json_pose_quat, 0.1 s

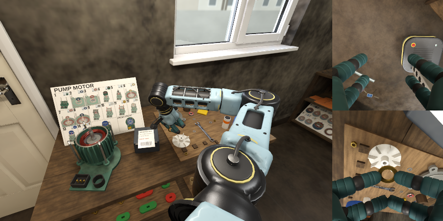R 304 -545 129, -12 -35 -93, 95 -32 0, 14, tips 19 -15 109, 19 15 109, -19 6 108, -19 -6 108. L 303 399 242, 0 0 -100, 0 -100 0, 56, tips 19 36 131, 19 -36 131, -19 -37 131, -19 36 131. Base. Head -62 34. Camera 93 -78 579, 39 -73 -57, -88 -47 0
{"right": {"position": [0.304, -0.545, 0.129], "rotation": [0.111, 0.797, 0.572, -0.155], "gripper": 0.014, "thumb": [0.019, -0.015, 0.109], "index": [0.019, 0.015, 0.109], "middle": [-0.019, 0.006, 0.108], "ring": [-0.019, -0.006, 0.108]}, "left": {"position": [0.303, 0.399, 0.242], "rotation": [0.001, 1.000, 0.001, 0.002], "gripper": 0.056, "thumb": [0.019, 0.036, 0.131], "index": [0.019, -0.036, 0.131], "middle": [-0.019, -0.037, 0.131], "ring": [-0.019, 0.036, 0.131]}, "base": [0.000, 0.000, 0.000], "head": [-1.076, 0.602]}

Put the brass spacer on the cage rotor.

{"right": {"position": [0.361, -0.498, 0.148], "rotation": [0.100, 0.797, 0.578, -0.141], "gripper": 0.000, "thumb": [0.019, -0.013, 0.107], "index": [0.019, 0.011, 0.106], "middle": [-0.019, 0.004, 0.107], "ring": [-0.019, -0.004, 0.107]}, "left": {"position": [0.303, 0.400, 0.241], "rotation": [0.002, 1.000, 0.001, 0.002], "index": [0.019, -0.037, 0.131]}}
